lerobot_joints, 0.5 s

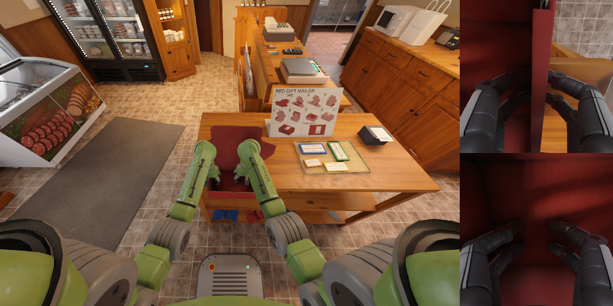R joints -16 -10 63 48 44 -125 -28, 495 -78 876, 0 -1 -100, 3 100 -1, 35, tips 19 -27 146, 18 24 145, -18 26 145, -18 -26 145. L joints -14 -14 64 52 46 -128 -32, 486 99 879, 0 0 -100, 2 100 0, 8, tips 18 12 143, 18 -11 143, -18 -12 144, -18 12 144. Torso joints 759. Base. Head 0 52. Camera 105 0 1600, 62 0 -78, 0 -100 0
{"right_j1.pos": -16.3, "right_j2.pos": -10.3, "right_j3.pos": 62.6, "right_j4.pos": 48.4, "right_j5.pos": 43.8, "right_j6.pos": -125.5, "right_j7.pos": -27.8, "right_grip.pos": 28, "right_thumb_x.pos": 18.6, "right_thumb_y.pos": -27.3, "right_thumb_z.pos": 145.5, "right_index_x.pos": 18.4, "right_index_y.pos": 23.9, "right_index_z.pos": 144.9, "right_middle_x.pos": -18.4, "right_middle_y.pos": 25.8, "right_middle_z.pos": 145.0, "right_ring_x.pos": -18.4, "right_ring_y.pos": -26.4, "right_ring_z.pos": 145.3, "left_j1.pos": -13.7, "left_j2.pos": -14.1, "left_j3.pos": 64.0, "left_j4.pos": 52.2, "left_j5.pos": 45.5, "left_j6.pos": -127.6, "left_j7.pos": -32.2, "left_grip.pos": 6, "left_thumb_x.pos": 18.2, "left_thumb_y.pos": 12.4, "left_thumb_z.pos": 143.3, "left_index_x.pos": 18.4, "left_index_y.pos": -11.3, "left_index_z.pos": 143.4, "left_middle_x.pos": -18.4, "left_middle_y.pos": -11.7, "left_middle_z.pos": 143.6, "left_ring_x.pos": -18.4, "left_ring_y.pos": 11.8, "left_ring_z.pos": 143.9, "t1.pos": 759.5, "forward.pos": 0.0, "left.pos": 0.0, "turn_left.pos": 0.0, "pan.pos": 0.0, "tilt.pos": 51.7}

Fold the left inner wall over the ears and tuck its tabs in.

{"right_j1.pos": -16.2, "right_j2.pos": -10.2, "right_j3.pos": 61.5, "right_j4.pos": 48.3, "right_j5.pos": 43.2, "right_j6.pos": -124.3, "right_j7.pos": -28.5, "right_grip.pos": 34, "right_thumb_x.pos": 18.8, "right_thumb_y.pos": -29.8, "right_thumb_z.pos": 146.5, "right_index_x.pos": 18.4, "right_index_y.pos": 29.4, "right_index_z.pos": 146.7, "right_middle_x.pos": -18.4, "right_middle_y.pos": 28.8, "right_middle_z.pos": 146.8, "right_ring_x.pos": -18.4, "right_ring_y.pos": -28.9, "right_ring_z.pos": 146.1, "left_j1.pos": -13.6, "left_j2.pos": -13.7, "left_j3.pos": 63.5, "left_j4.pos": 51.9, "left_j5.pos": 45.3, "left_j6.pos": -127.3, "left_j7.pos": -32.4, "left_grip.pos": 25, "left_thumb_x.pos": 18.2, "left_thumb_y.pos": 24.4, "left_thumb_z.pos": 146.3, "left_index_x.pos": 18.4, "left_index_y.pos": -24.0, "left_index_z.pos": 146.5, "left_middle_x.pos": -18.4, "left_middle_y.pos": -24.1, "left_middle_z.pos": 146.4, "left_ring_x.pos": -18.4, "left_ring_y.pos": 24.3, "left_ring_z.pos": 146.2, "t1.pos": 759.0, "forward.pos": 0.1, "left.pos": 0.0, "turn_left.pos": 0.0, "pan.pos": 0.0, "tilt.pos": 51.7}
